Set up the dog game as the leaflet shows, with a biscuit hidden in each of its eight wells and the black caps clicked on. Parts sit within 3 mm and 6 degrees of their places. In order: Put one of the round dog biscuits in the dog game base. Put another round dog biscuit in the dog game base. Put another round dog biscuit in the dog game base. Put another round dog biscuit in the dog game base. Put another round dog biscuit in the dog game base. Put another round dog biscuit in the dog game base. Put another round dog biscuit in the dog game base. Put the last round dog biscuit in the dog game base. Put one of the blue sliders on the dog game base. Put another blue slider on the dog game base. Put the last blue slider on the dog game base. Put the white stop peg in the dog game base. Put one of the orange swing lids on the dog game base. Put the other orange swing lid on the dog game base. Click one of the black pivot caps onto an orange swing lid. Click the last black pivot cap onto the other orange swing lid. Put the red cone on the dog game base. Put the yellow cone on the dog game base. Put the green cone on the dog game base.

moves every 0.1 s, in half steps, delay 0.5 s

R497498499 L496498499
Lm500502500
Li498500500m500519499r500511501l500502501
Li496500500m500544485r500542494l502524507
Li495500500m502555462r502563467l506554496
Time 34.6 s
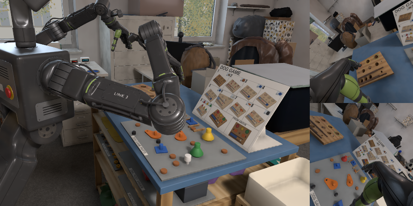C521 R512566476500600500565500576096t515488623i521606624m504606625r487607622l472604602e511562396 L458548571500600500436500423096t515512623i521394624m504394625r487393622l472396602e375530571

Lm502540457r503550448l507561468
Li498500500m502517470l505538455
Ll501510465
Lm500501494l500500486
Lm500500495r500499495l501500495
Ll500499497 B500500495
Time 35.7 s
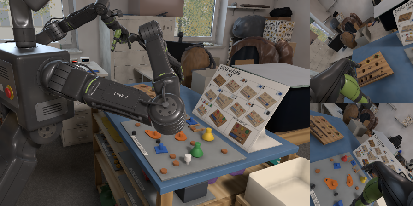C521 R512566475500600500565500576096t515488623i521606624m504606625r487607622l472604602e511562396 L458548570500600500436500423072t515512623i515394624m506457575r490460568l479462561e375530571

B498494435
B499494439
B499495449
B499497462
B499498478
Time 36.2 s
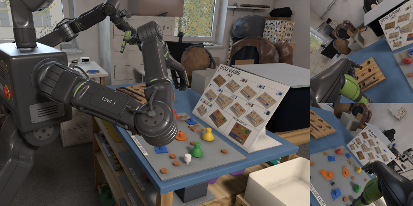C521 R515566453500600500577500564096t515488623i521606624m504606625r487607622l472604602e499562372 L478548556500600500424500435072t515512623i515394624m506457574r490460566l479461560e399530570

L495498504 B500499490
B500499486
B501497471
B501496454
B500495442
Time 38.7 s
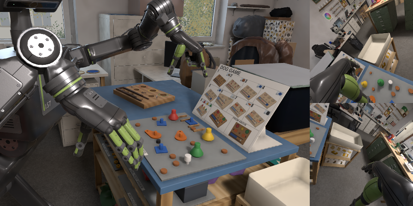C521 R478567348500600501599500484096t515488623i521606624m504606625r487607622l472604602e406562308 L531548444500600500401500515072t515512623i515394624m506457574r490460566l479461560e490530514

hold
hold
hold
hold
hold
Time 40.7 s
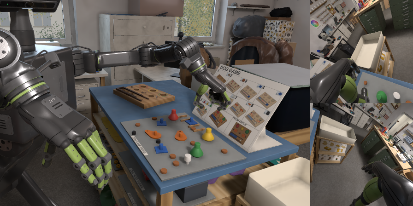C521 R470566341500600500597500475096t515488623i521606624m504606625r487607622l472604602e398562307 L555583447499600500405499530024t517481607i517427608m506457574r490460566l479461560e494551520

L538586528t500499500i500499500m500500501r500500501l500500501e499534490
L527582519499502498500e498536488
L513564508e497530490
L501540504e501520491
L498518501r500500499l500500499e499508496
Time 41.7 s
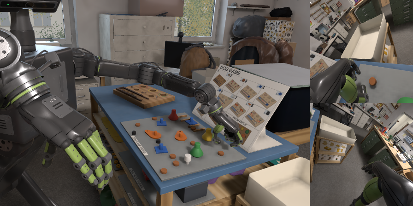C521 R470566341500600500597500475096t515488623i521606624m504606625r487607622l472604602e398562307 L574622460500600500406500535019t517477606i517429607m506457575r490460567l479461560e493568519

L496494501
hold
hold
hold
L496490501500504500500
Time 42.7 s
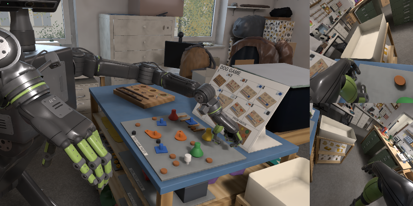C521 R470566341500600500597500475096t515488623i521606624m504606625r487607622l472604602e398562307 L573621460500600500407500536019t517477606i517429607m506457575r490460566l478461559e493568519

L483498485500538500500
L483498485500538500500
L481496487497536499500
L481498487498536501500
L481498487500536500500
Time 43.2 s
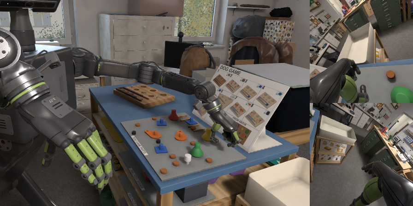C521 R470566341500600500597500475096t515488623i521606624m504606625r487607622l472604602e398562307 L570620457500600500418500557019t517477606i517429607m506457575r490460566l478461559e493568520

L481498485500536500500
L481498487500536500500
L481498487500538500500
L481496485500538500500e507496475
L483496485499536498500e509494474
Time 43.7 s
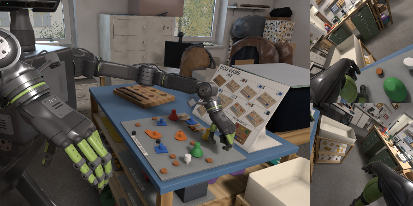C521 R470566341500600500597500475096t515488623i521606624m504606625r487607622l472604602e398562307 L565620452500600500446500584019t517477606i517429607m506457575r490460566l478461559e493570517

L483496486499536498500
L481500487500536500500
L481500487500534500500
L484502488500530500500
L489508493500520500500
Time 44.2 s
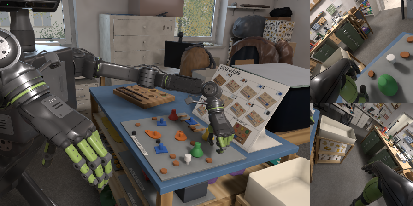C521 R470566341500600500597500475096t515488623i521606624m504606625r487607622l472604602e398562307 L560619448500600500478500598019t517477606i517429607m506457575r490460566l478461559e495570512

L493512498500512500500
L494508502
L497502503
hold
hold
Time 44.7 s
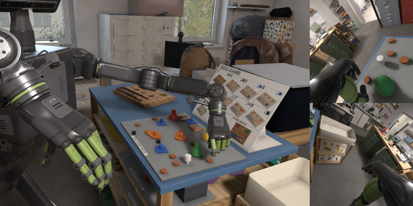C521 R470566341500600500597500475096t515488623i521606624m504606625r487607622l472604602e398562307 L557621444500600500507500600019t517477606i517429607m506457575r490460566l478461559e496570504

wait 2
L496514499
L495528497
L496532499
L498526501
L498516501
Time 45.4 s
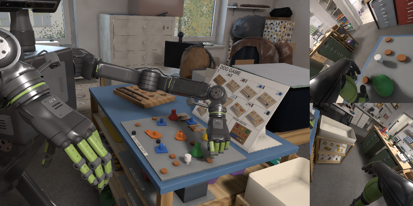C521 R470566341500600500597500475096t515488623i521606624m504606625r487607622l472604602e398562307 L556622444500600500509500600019t517477606i517429607m506457575r490460566l478461559e496571503

hold
hold
hold
hold
hold
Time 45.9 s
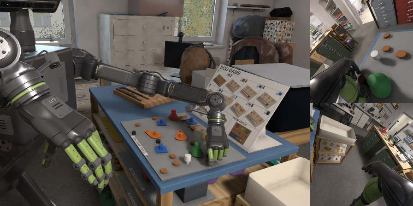C521 R470567341500600500597500475096t515488623i521606624m504606625r487607622l472604602e398562307 L556629443500600500509500600019t517477606i517429607m506457575r490460566l478461559e496574501

L497498505
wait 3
L498498501
L499500498
L501502497
L501504497
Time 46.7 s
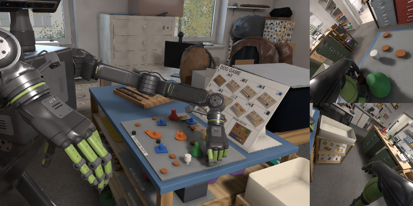C521 R470566341500600500597500475096t515488623i521606624m504606625r487607622l472604602e398562307 L556629444500600500509500600019t517477606i517429607m506457575r490460566l478461559e496574501

L499498503
Li499499501
hold
hold
hold
hold
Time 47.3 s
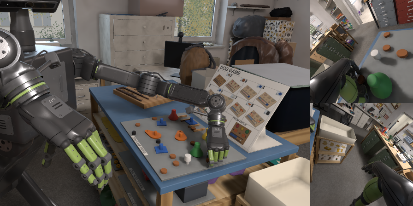C521 R470566341500600500597500475096t515488623i521606624m504606625r487607622l472604602e398562307 L556630443500600500509500600019t517477606i517430607m506457575r490460566l478461559e496574500

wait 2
L496500501501500502500t501495500i501504500
hold
Li500505500
Li500504500
Li500504501
Lt500498501i501504501
Lt500501500i500500501
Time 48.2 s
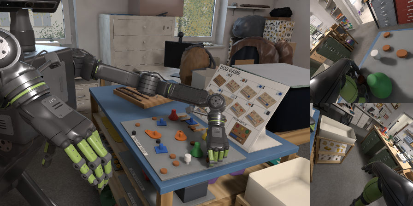C521 R470566341500600500597500475096t515488623i521606624m504606625r487607622l472604602e398563307 L556630443499600500509500600016t517475606i517431607m506457575r490460566l478461559e496574500

Lt500499499i500501499m500500498r500500498l500500499
Lm500500497r500500497l501500498
Lt500497499i500503499m500500497r500500497l501500497
Lm500500497r500500497
Lm500500497r500499498l500499498
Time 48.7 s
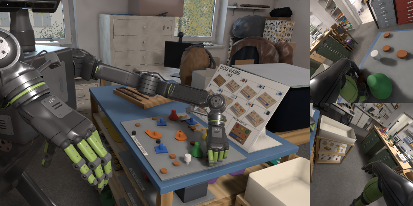C521 R470566341500600500597500475096t515488623i521606624m504606625r487607622l472604602e398562307 L556630443499600500509500600011t518472607i518436608m506457575r490460566l478461559e496574500

Lm500500497
L499496503
L499478503
L497454505
L495428516497496499500
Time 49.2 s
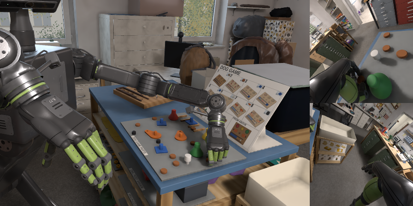C521 R470566341500600500597500475096t515488623i521606624m504606625r487607622l472604602e398563307 L556630443499600500509500600009t518471606i518437607m506456571r490460562l479461556e496574500

L490416535498490501500
L485434566500480500500
L479466593500472500500e469494608
L475488608500468500500e456496614
L475496608498466501500e448498607
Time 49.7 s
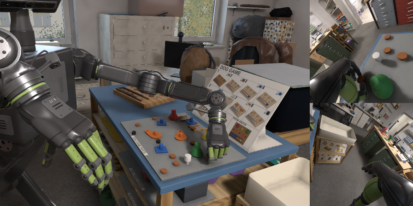C521 R470567341500600500597500475096t515488623i521606624m504606625r487607622l472604602e398562307 L556624443499600500509500600009t518470606i518437607m506456568r490459561l479460555e496571504

L475498606499466503500e442496596
L475500606501466502500
L475498606500468500500
L475498606500468500500
L475498606501466502500
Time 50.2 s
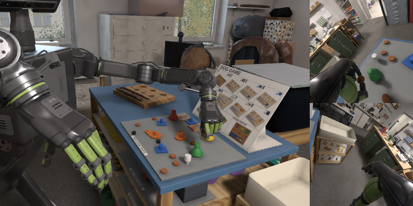C521 R470566341500600500597500475096t515488623i521606624m504606625r487607622l472604602e398562307 L551612465500600500485500599008t518470606i518437607m506456568r490459561l479460555e486569532

L475500606501466502500
L475500606500468500500
L475498606500468500500
L476498604500466500500
L476498604500466500500
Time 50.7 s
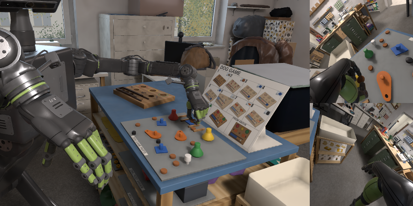C521 R470566341500600500597500475096t515488623i521606624m504606625r487607622l472604602e398563307 L544612494500600500455500589008t518470606i518437607m506456568r490459561l479460555e468565554

L474498605501468502500
L475498606501466502500
L475498606500466500500
L475498606502466499500
L476498604502466499500
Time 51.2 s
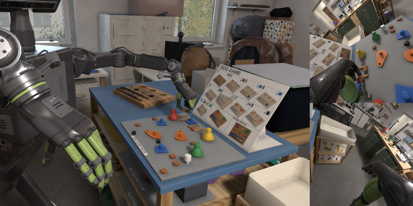C521 R470566342500600500597500475096t515488623i521606624m504606625r487607622l472604602e398563307 L538612524500600499429501570008t518470606i518437607m506456568r490459561l479460555e449557566

L474500605500468500500e464480507
L475498606500468500500e470488505
L477498606502466499500
L476498604502466499500
L474498605500466500500
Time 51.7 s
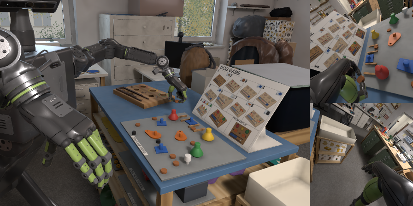C521 R470566342500600500597500475096t515488623i521606624m504606625r487607622l472604602e398563307 L531612550500600500411500547008t518470606i518437607m506456568r490459561l479460555e438549569

L476498604500466500500
L476500604503468501500
L478504597503470501500
L480512584500472500500
L487520552500482500500
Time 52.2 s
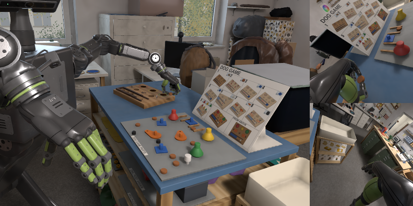C521 R470566342500600500597500475096t515488623i521606624m504606625r487607622l472604602e398563307 L524612583501600500401501513008t518470606i518437607m506456568r490459561l479460555e430545571

L494526521502492499500
L499516503
hold
hold
hold
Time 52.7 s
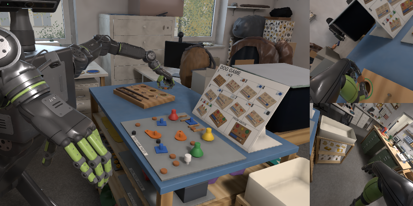C521 R470566342500600500597500475096t515488623i521606624m504606625r487607622l472604602e398563307 L518614609500600499401500485008t518470606i518437607m506456568r490459561l479460555e432547571

hold
L499498498
L501498496
L500498494
hold
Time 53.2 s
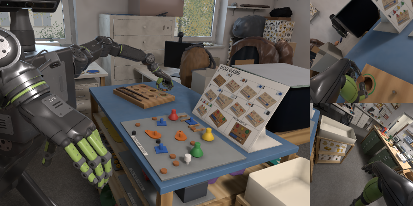C521 R470566342500600500597500475096t515488623i521606624m504606625r487607622l472604602e398563307 L518617610500600500401500483008t518470606i518437607m506456568r490459561l479460555e433547570

hold
L493512498
L489524499
L491526499
L496520499t500499500
L497510499t500499500i500501500
Lt500501500i500499500
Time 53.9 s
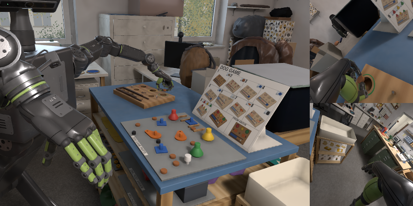C521 R470566342500600500597500475096t515488623i521606624m504606625r487607622l472604602e398563307 L518618610501600500401501483008t518470606i518437607m506456568r490459561l479460555e433547570

Lt500504500i500497500
Lt499505500i499496500
L499498498
Li500497500m500500503r500500502l500500502
Li500498500m500500504l500501502
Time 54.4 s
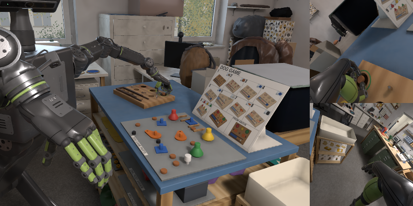C521 R470566342500600500597500475096t515488623i521606624m504606625r487607622l472604602e398563307 L516624610500600500401500483008t518470606i518437607m506456568r490459561l479460555e433548570

Ll500501502
Lr500500502
Ll500500501
Li499499500
hold
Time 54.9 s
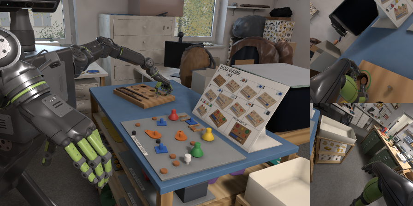C521 R470566342500600500597500475096t515488623i521606624m504606625r487607622l472604602e398563307 L516624610500600500401500483016t517475606i517432607m506457570r491459562l479460556e433548570

L499494498t500502500i499496500m500500501
L499478496r500501501l501500501
L496462489i500498500m500500502
L492462454498494501500i500501500
L485470419501488502500
L481482399501486502500
L482492395500486500500
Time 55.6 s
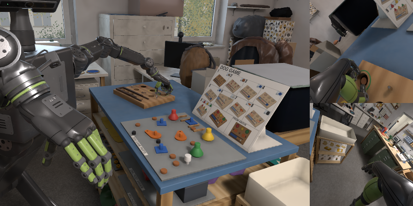C521 R470566342500600500597500475096t515488623i521606624m504606625r487607622l472604602e398563307 L516622610500600500401500483019t517477606i517428607m506457573r491459565l479461558e433547571

L485498398497488499500
L486500404498490501500e503452484
L485500404498488501500e496480493
L483500398498486501500
L483498394500486500500
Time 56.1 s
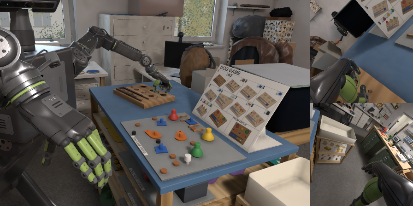C521 R469566342500600500597500475096t515488623i521606624m504606625r487607622l472604602e398563307 L513616589500600501404500474019t517477606i517429607m506457574r491460566l479461559e425532569

L483498394500486500500
L483496394500486500500
L483498394500486500500
L485504400500488500500
L486510408498488501500
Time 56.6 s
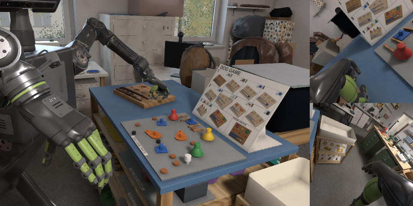C521 R469566342500600500597500475096t515488623i521606624m504606625r487607622l472604602e398563307 L508616561500600500407500463019t517477606i517429607m506457574r491460566l479461559e423527568

L489518432498492501500
L494528468
L498524492
hold
hold
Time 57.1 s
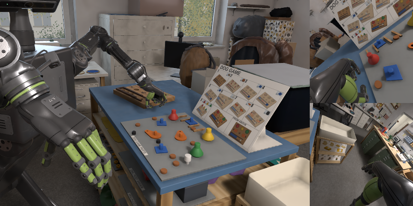C521 R469566341500600500597500475096t515488623i521606624m504606625r487607622l472604602e398563307 L504617533501600500412500452019t517477606i517429607m506457574r491460566l479461559e431538570

hold
hold
hold
hold
hold
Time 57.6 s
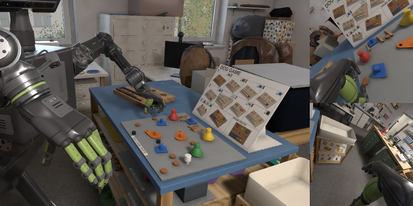C521 R470566342500600500597500475096t515488623i521606624m504606625r487607622l472604602e398563307 L504622529500600499413500451019t517477606i517429607m506457574r491460566l479461559e435543570

L499518503500498500500
L499534503
L501536502
L500528500
L500514500
hold
L497500499
Lt501495500i501504500
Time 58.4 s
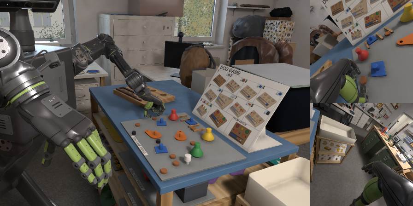C521 R470566341500600500597500475096t515488623i521606624m504606625r487607622l472604602e398563307 L504627530500600499413500450019t517477606i517429607m506457574r491460566l479461559e437545570

hold
Li500504500
Lt500498500i500504501
Li500504501
Lt500498500i500504501
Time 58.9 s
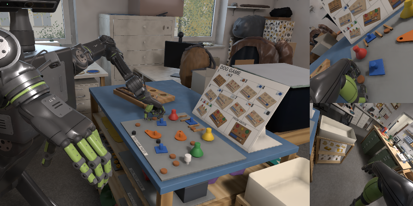C521 R470566341500600500597500475096t515488623i521606624m504606625r487607622l472604602e398563307 L504629530501600499413500450018t517476606i517430607m506457574r491460566l479461559e437546570

Lt500501500i500501500
Lt500500499i500501499m500500498r499499498l500500499
Lt500498499i500503499m500500497l500500498
Lt500497499m500500497r500500497l500500497
Li500502500m500500497r500500497
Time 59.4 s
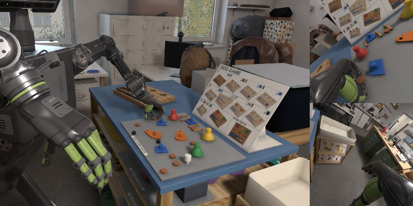C521 R470566341500600500597500475096t515488623i521606624m504606625r487607622l472604602e398563307 L504629530501600499413500450011t517472606i518436608m506457574r491460566l479461559e437546569

Lm500500497l500499498
Lr500499498
L500496500
L500480500
L499460504t500499500i500503499
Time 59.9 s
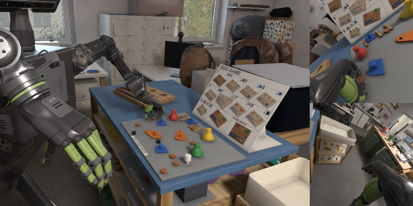C521 R470566341500600500597500475096t515488623i521606624m504606625r487607622l472604602e398563307 L504629530500600499413500450009t517471606i518437607m506456571r490460562l479461556e437546570

L496440520502498499500
L492432542501494502500
L488450569500492500500
L483478591500488500500
L481492600500486500500e447454491
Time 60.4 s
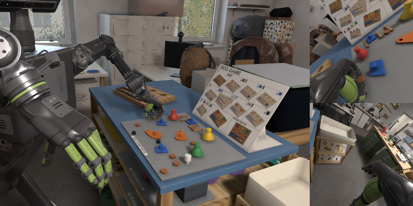C521 R470566342500600500597500475096t515488623i521606624m504606625r487607622l472604602e398563307 L504625530500600499413500450009t517470606i518437608m506456569r490459561l478460555e436544570

L482496602500488500500
L481498600500488500500
L481500600500486500500
L481500600500486500500
L481498600502486499500
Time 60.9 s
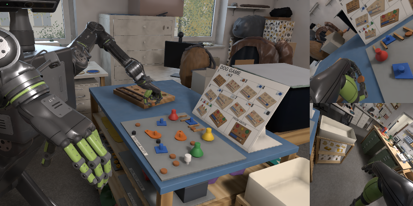C521 R469566341500600500597500475096t515488623i521606624m504606625r487607622l472604602e398563307 L500615550500600500418500443008t517470606i518437608m506457569r490459561l478460555e422528568

L483498600502488499500
L483498600500488500500
L481498600500486500500
L483498600502486499500
L483500600502486499500
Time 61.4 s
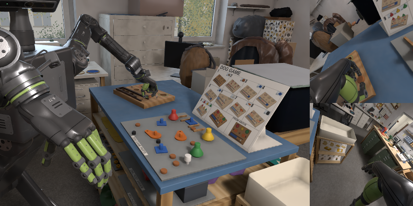C521 R469566342500600500597500475096t515488623i521606624m504606625r487607622l472604602e398562307 L495615578500600500426500433008t517470606i518437608m506457569r490459561l478460555e415521565

L483498600500486500500
L481498600500488500500
L481498600500488500500
L483496600502486499500
L482496598502488499500
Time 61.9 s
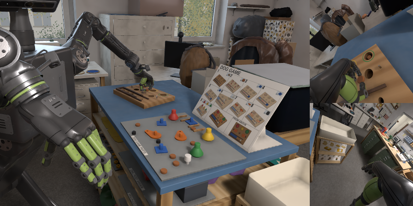C521 R469566342500600500597500475096t515488623i521606624m504606625r487607622l472604602e398562307 L490615606500600500435500424008t517470606i518437608m506457569r490459561l478460555e419520565

L483498591503488501500
L485502580503490501500
L490508555500494500500
L496512528500496500500
hold
